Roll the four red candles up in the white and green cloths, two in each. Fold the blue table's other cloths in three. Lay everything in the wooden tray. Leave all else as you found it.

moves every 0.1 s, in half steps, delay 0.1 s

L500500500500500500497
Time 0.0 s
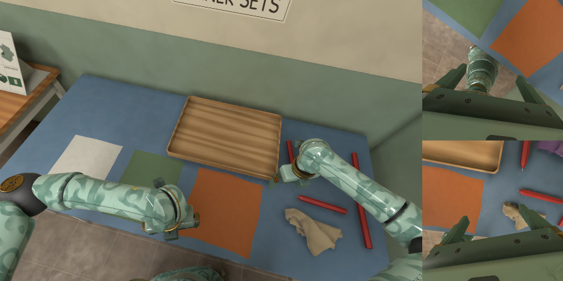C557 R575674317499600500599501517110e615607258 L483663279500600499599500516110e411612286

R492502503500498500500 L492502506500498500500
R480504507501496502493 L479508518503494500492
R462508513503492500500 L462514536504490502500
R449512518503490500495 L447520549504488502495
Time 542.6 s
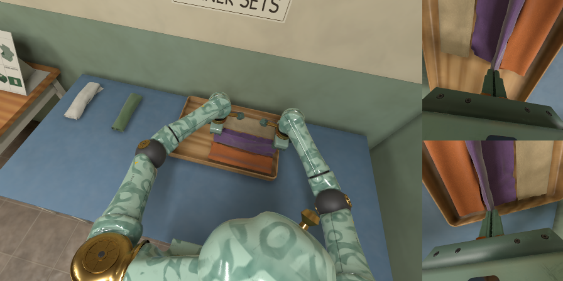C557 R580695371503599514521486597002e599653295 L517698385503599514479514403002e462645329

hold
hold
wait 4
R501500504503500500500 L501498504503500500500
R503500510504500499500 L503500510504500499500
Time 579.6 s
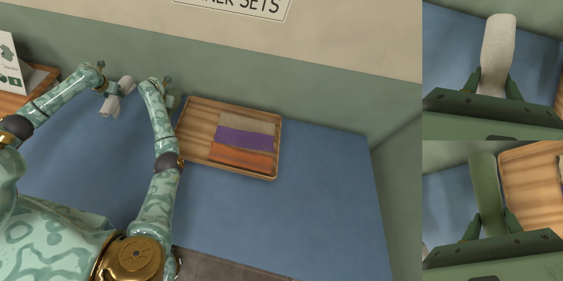C557 R461688413510590541597500477048e475655323 L399692429510591541597500477047e347651353

B500496499
B500495500
B500494500
B500492500
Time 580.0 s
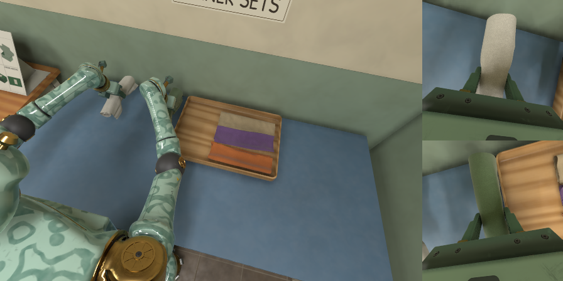C557 R462688413510590541597500477048e477655323 L401692429510591541597500477047e349651352

B500491499
B500490499
B499490499
B499490500
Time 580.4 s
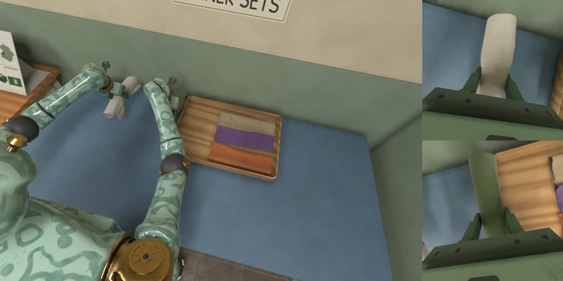C557 R467688412510591541597500477048e482655322 L405692428510591541597500477047e353651351

B500490500
B500490500
B500491499
B500492499
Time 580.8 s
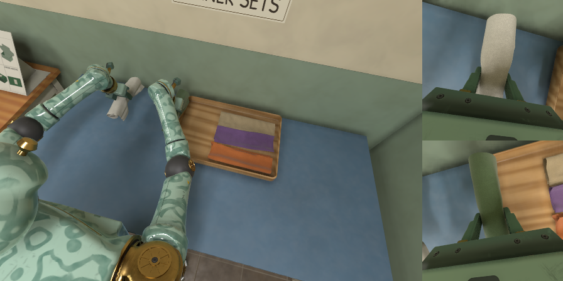C557 R471688411510591541597500476048e486655320 L409692427510591541597500477047e357651350

B500493499
B499494500
B499495500
hold
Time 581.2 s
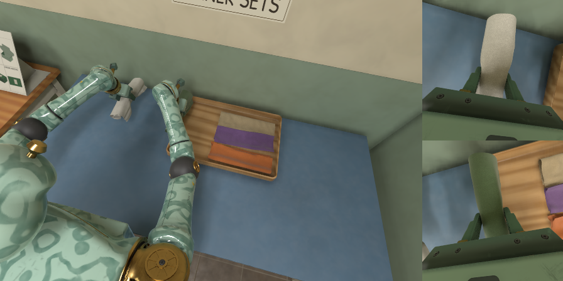C557 R474688410510591541597500476048e488655319 L412692426510591541597500477047e360651349

hold
B500499500
B500497500
B500496500
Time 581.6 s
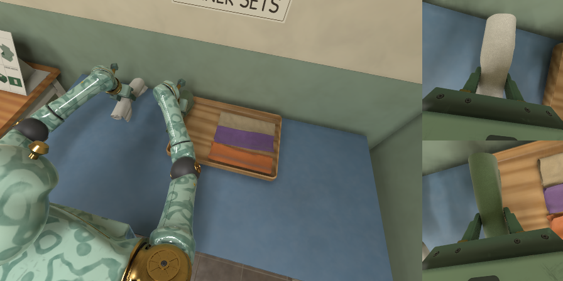C557 R474688410511591541597499476048e489655319 L413692426510591541597500477047e361651349

B500494499
B500493499
B500492500
B500491500
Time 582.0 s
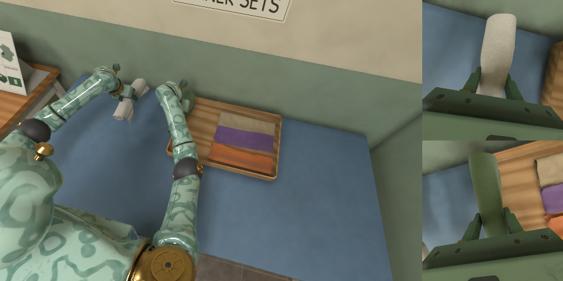C557 R477688409511591541597500476048e492655318 L416692425510591541597500476047e364651349

B499490499
B499490499
B500490500
B500490500
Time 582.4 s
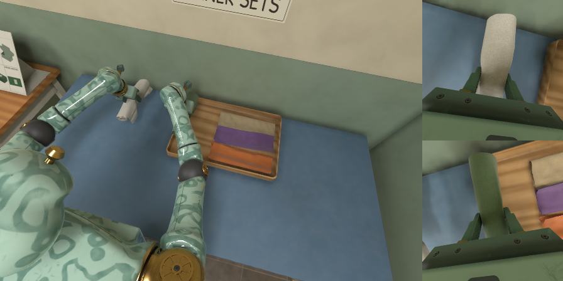C557 R482688407511590541597500476048e496655317 L420692424510591541597500476047e368651348

B500490499
B500491499
B500492500
B499493500
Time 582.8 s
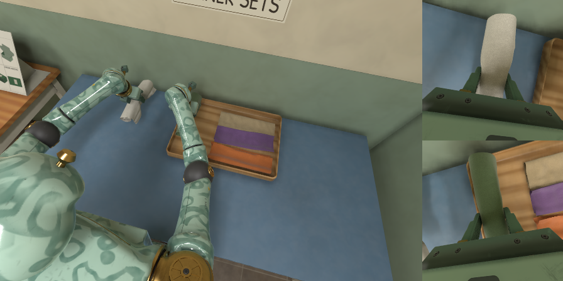C557 R486688406511590541597500476048e500655316 L424692423510591541597500476047e372651347

B499495500
B500497499
B500498499
hold
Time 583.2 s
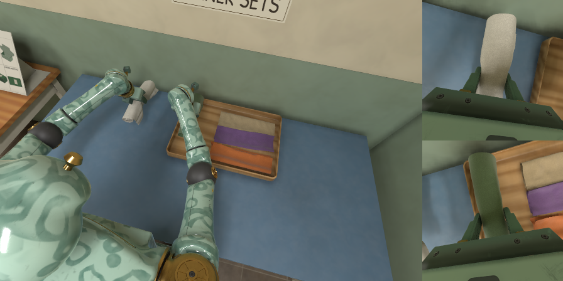C557 R488688406511590541597500476048e502655315 L426692422510591541597500476047e374651346

B500497500
B500495500
B500493500
B500492500
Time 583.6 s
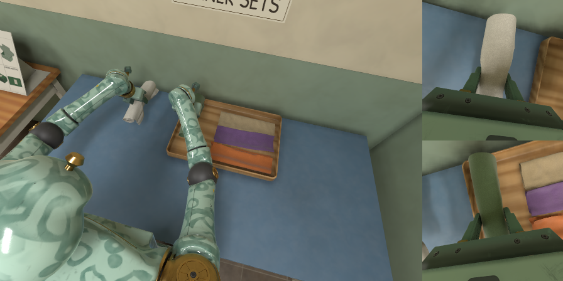C557 R489688405511590541597499476048e503655315 L428692422510591541597500476047e375651346

B500491500
B499491499
B499493499
hold
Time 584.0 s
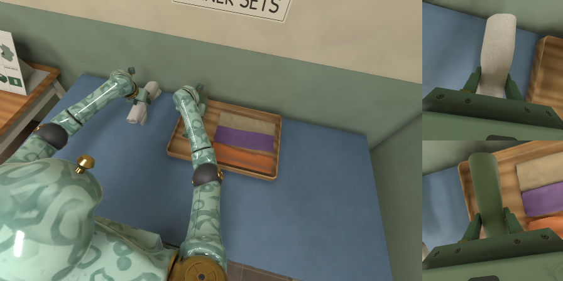C557 R493688404511591541597500475048e507655314 L432692421510591541597500476047e379651345

hold
hold
hold
hold
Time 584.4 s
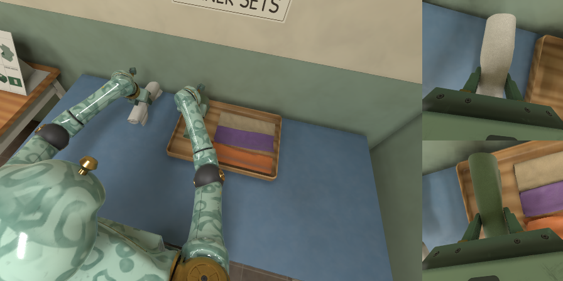C557 R494688404511591541597499476048e507655314 L432692421510591541597500476047e379651345

hold
hold
hold
hold
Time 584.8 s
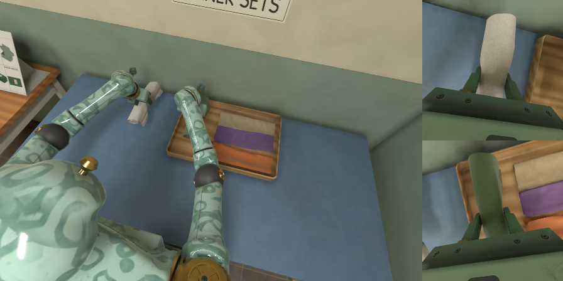C557 R494688404511591541597499476048e507655314 L432692421510591541597500476047e379651345

hold
hold
hold
hold
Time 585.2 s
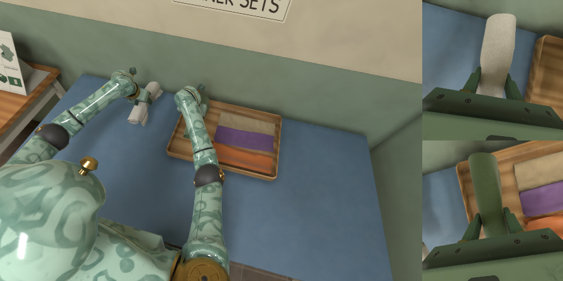C557 R494688404511590541597500476048e507655314 L432692421510591541597500476047e379651345

hold
hold
hold
hold
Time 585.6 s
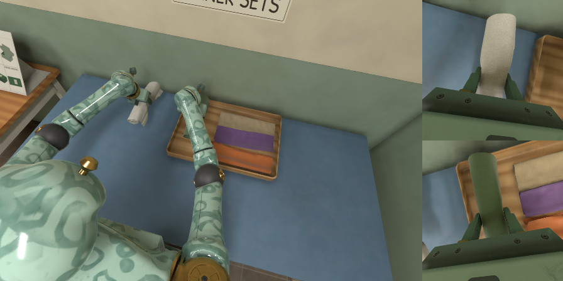C557 R494688404511590541597500476048e507655314 L432692421510591541597500476047e379651345

hold
hold
hold
hold
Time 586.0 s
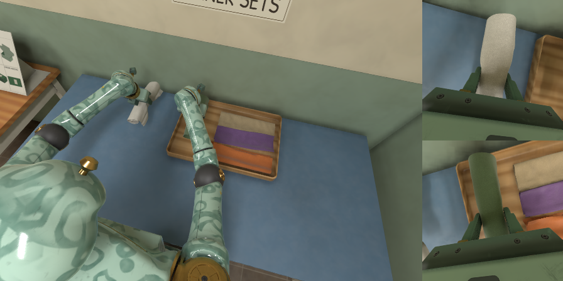C557 R494688404511590541597500476048e507655314 L432692421510591541597500476047e379651345

hold
hold
hold
hold
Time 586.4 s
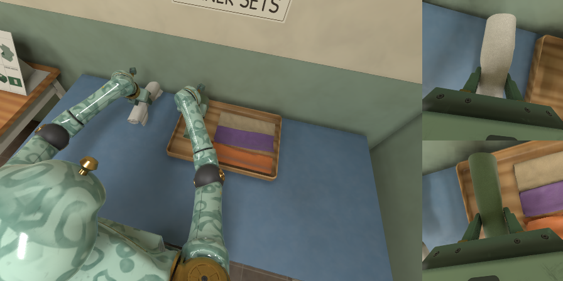C557 R494688404511590541597500476048e507655314 L432692421510591541597500476047e379651345

hold
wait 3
R497504500
R494510499
R492518499
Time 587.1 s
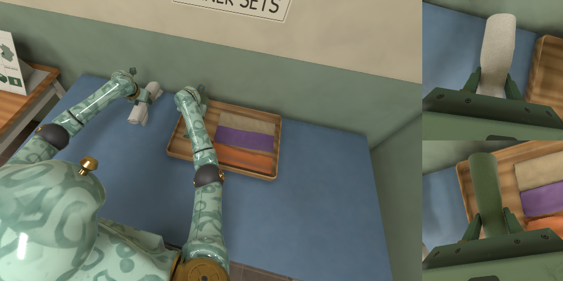C557 R493689404511590541597500475048e507655314 L432692421510591541597500476047e379651345

R492522499
R494524499
R496522501500498500500
R497522500
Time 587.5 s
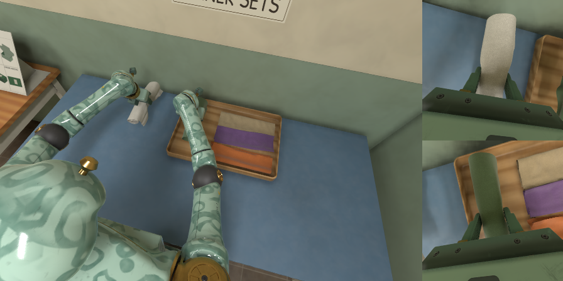C557 R492694404511591541597499476048e506656313 L432692421510591541597500476047e379651345

R498520497
R498520497
R502520499501500502500
R506518498
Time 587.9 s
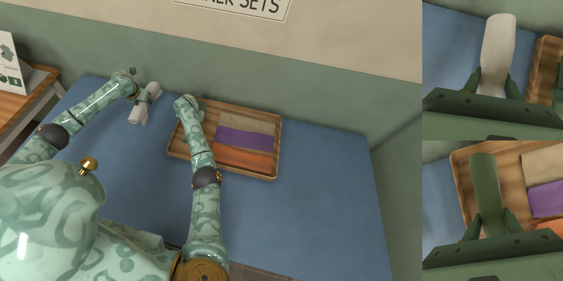C557 R492699405510591541597500476048e505657313 L432692421510591541597500476047e379651345

R514516495
R518516494
R518516494
R518514494
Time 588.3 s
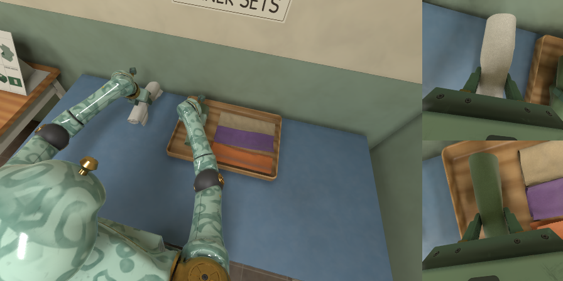C557 R495703404510591541597500476048e508660311 L432692421510591541597500476047e379651345

R518514494
R520514493
R518514494
R518514494
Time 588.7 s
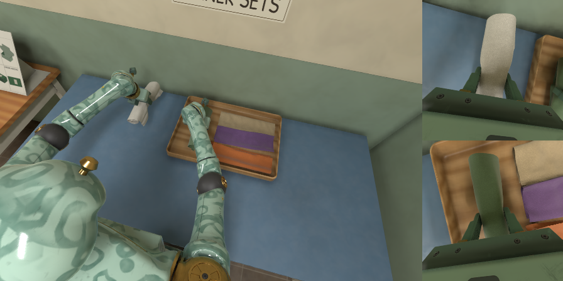C557 R499707403510591541597500476048e510662310 L432692421510591541597500476047e379651345

R518514494
R518514494
R518514494
R518514494
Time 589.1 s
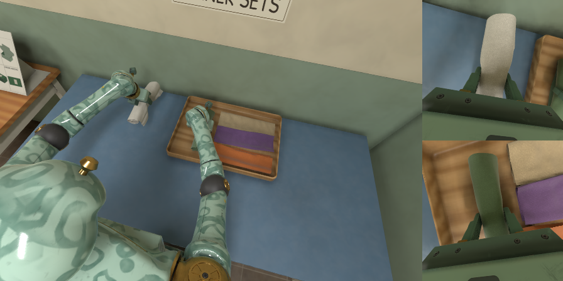C557 R503711402510591541597500476048e512664308 L432692421510591541597500476047e379651345

R518514494
R515512497
R510508497
hold
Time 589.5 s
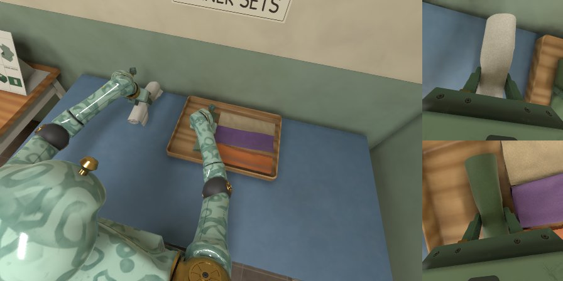C557 R506713401510590542597501476048e514665307 L432692421510591541597500476047e379651345

hold
hold
R500498500500500500500
hold
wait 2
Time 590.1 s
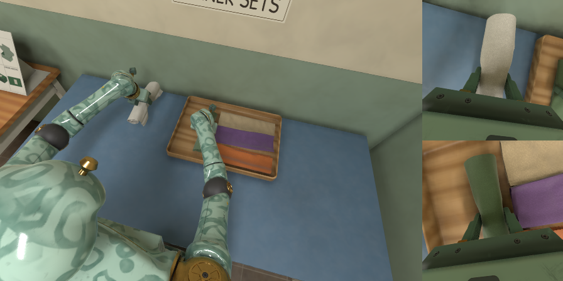C557 R506713401509590542597501476048e514665307 L432692421510591541597500476047e379651345

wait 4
R500498500500500500510
R500498500500500500504
R499498498500500500511
R500500497
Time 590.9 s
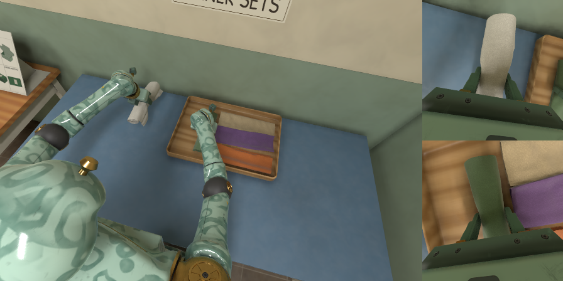C557 R506713401509590542597501476052e514664307 L432692421510591541597500476047e379651345

R502504496499500498503
hold
R500500497
hold
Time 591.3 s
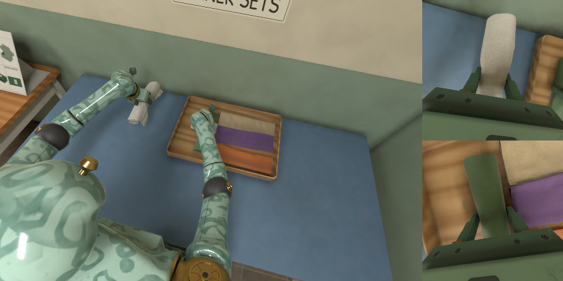C557 R506714401510591541597500477062e514665307 L432692421510591541597500476047e379651345

hold
R500486497
R500474497500500500503
R500462497
R499454496
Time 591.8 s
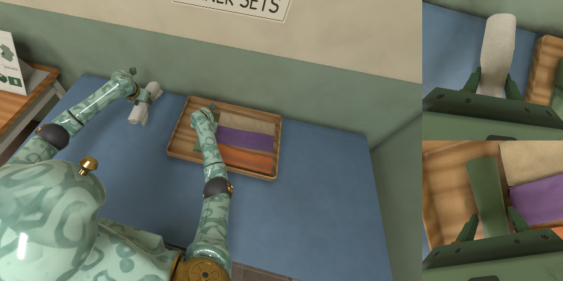C557 R506710401510591541597500477065e515665307 L432692421510591541597500476047e379651345

R501450494
R504450492
R509450488
R514452485
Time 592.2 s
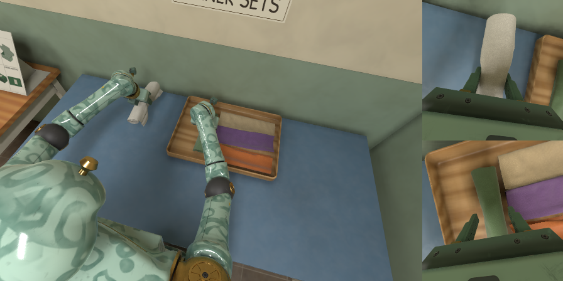C557 R507700399510591541597500477065e516664307 L432692421510591541597500476047e379651345

R515456484
R520460483
R527464480
R532468479
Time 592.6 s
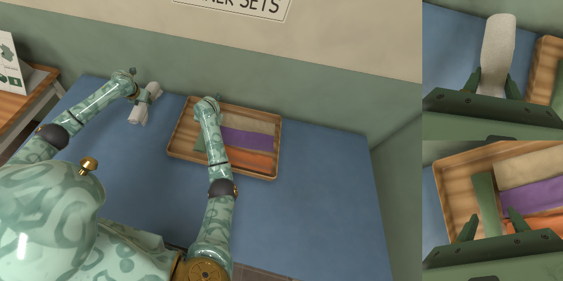C557 R512690395510590541597500477065e520665306 L432692421510591541597500476047e379651345

R530476483e522500493
R523482488
R512490493
R505496496
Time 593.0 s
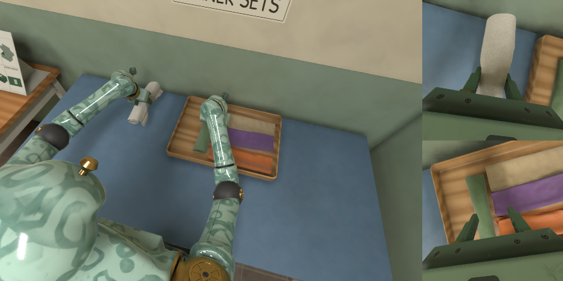C557 R516686392510591541597500477065e523665304 L432692421510591541597500476047e379651345

hold
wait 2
B500499500
B500497500
B500495500
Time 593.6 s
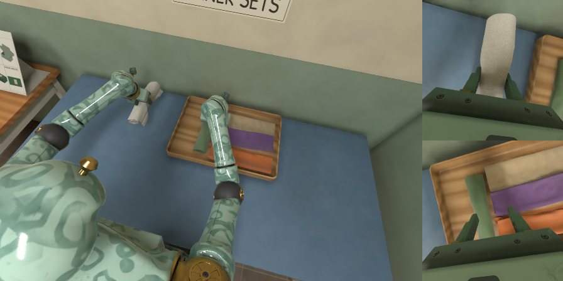C557 R517686392510591541597500477065e524665304 L433692421510591541597500476047e380651345

B500493500
B500492500
B500491500
B500491500
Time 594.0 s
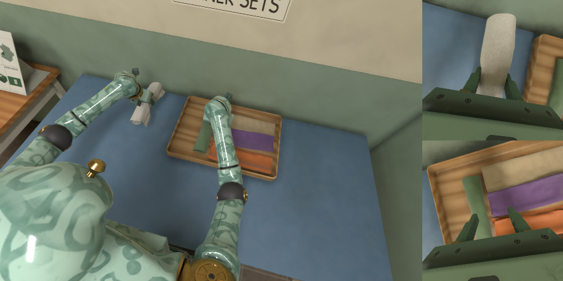C557 R520686391510591541597500477065e527665303 L436692420510591541597500476047e383651344

B500490500
B500490500
B501490500
B501490500
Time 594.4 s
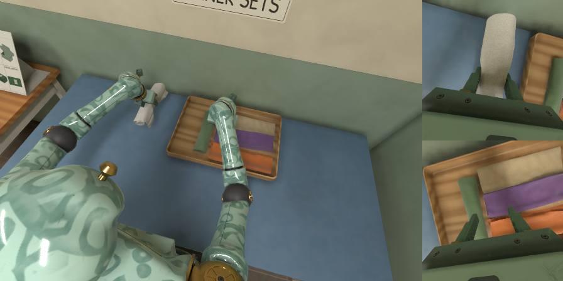C557 R524686390510591541597500477065e531665302 L440692419510591541597500476047e387651343

B500490500
B500491500
B500493500
B500494500
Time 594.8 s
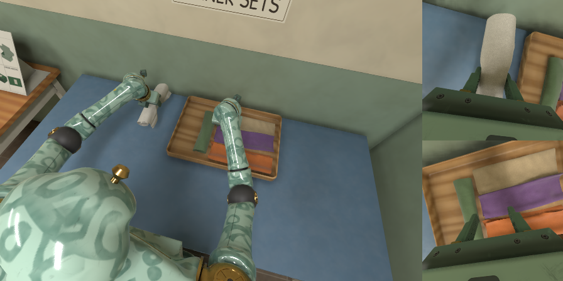C557 R528686389510591541597500477065e534665302 L444692418510591541597500476047e390651342

B500495500
B500497500
hold
B500499500
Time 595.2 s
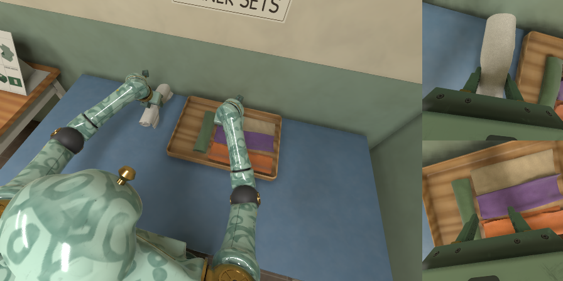C557 R530686389510591541597500477065e536665301 L445692418510591541597500476047e392651342

B500498500
B500496500
B500495500
B500494500
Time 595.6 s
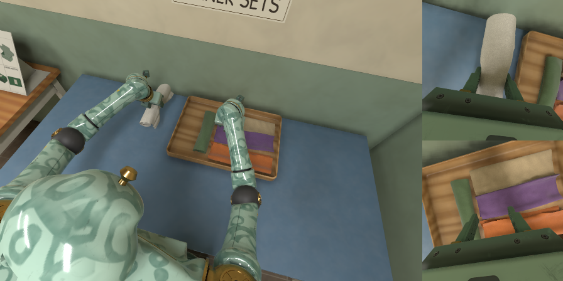C557 R531686389510591541597500477065e538665301 L447692417510591541597500476047e393651341

B500492500
B500491500
B500490500
B500490500
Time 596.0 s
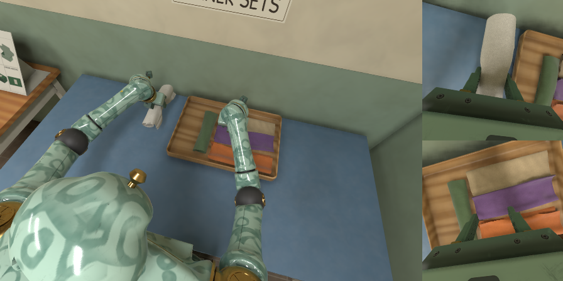C557 R534686388510591541597500477065e540665300 L450692417510591541597500476047e396651341

B500490500
B501490500
B501490500
B500491500
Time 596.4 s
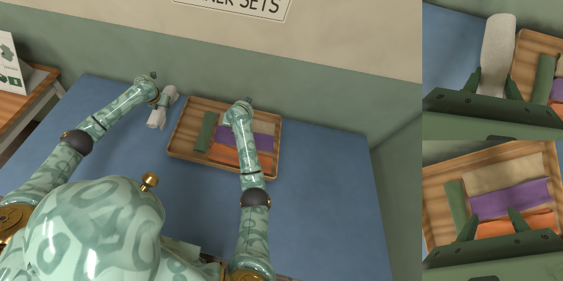C557 R539686387510591541597500477065e545665299 L454692416510591541597500476047e401651340

B500492500
B500493500
B500494500
B500495500
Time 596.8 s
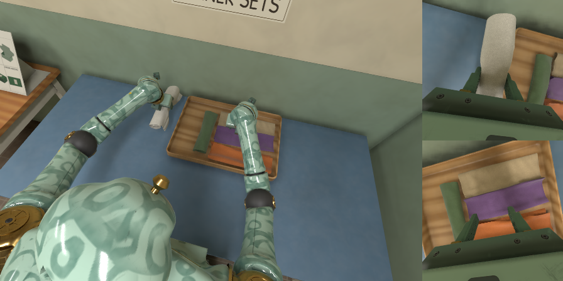C557 R542686386510591541597500477065e548665298 L457692415510591541597500476047e404651339

B500497500
hold
B500499500
B500498500
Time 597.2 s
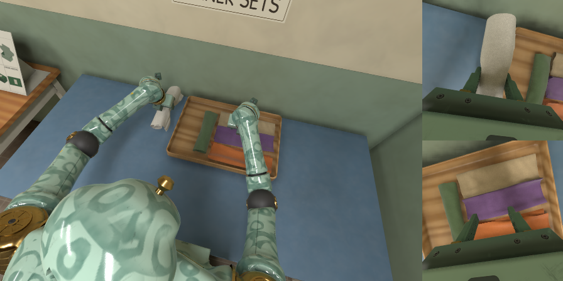C557 R543686386510591541597500477065e549665298 L458692415510591541597500476047e405651339

B500496500
B500494500
B500493500
B500492500
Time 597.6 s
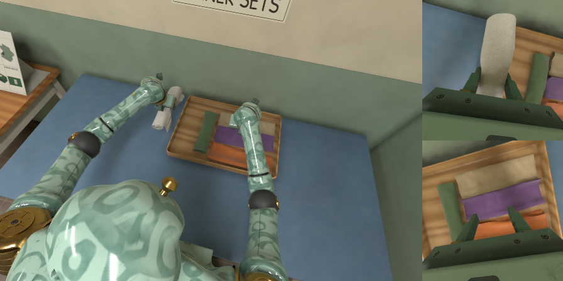C557 R545686385510591541597500477065e551665298 L460692414510591541597500476047e407651338

B500491500
B500490500
B500490500
B501490500
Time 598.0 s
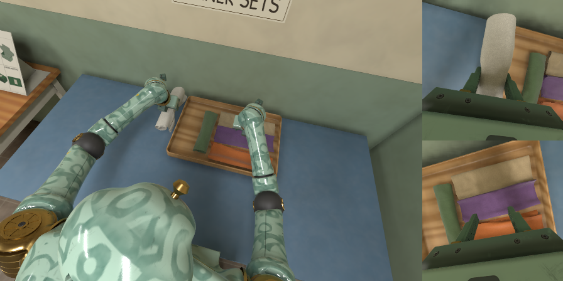C557 R549686384510591541597500477065e555665297 L465692413510591541597500476047e411651337

B501490500
B500490500
B500491500
B500492500
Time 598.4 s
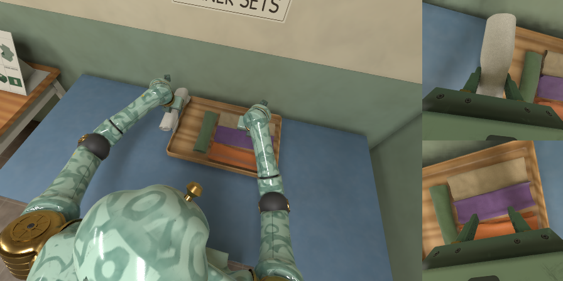C557 R553686384510591541597500477065e560665296 L469692412510591541597500476047e416651336

B500493500
B500494500
B500496500
hold
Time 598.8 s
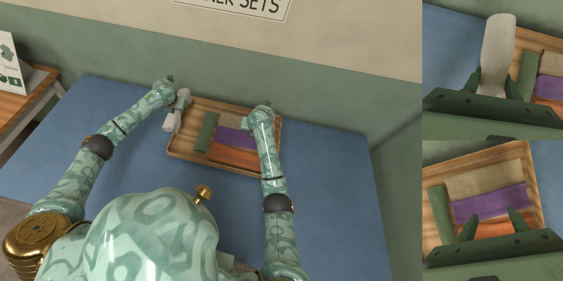C557 R556686383510591541597500477065e562665295 L471692412510591541597500476047e418651336

B500499500
B500498500
B500496500
B500494500
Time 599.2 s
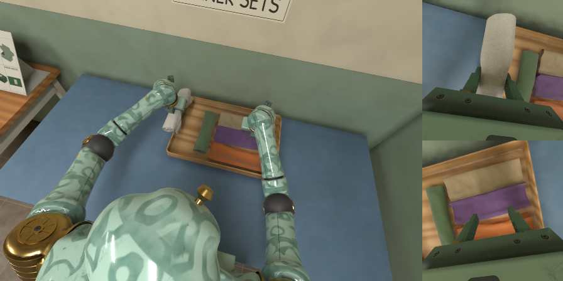C557 R556686383510591541597500477065e563665295 L472692411510591541597500476047e419651335

B500492500
B500491500
B500491500
B500491500
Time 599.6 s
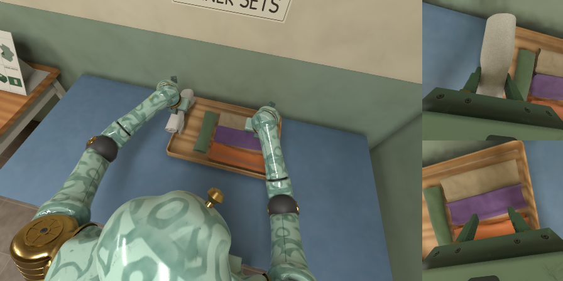C557 R560686382510591541597500477065e566665294 L476692411510591541597500476047e422651334

B500492500
B500494500
B500496500
hold
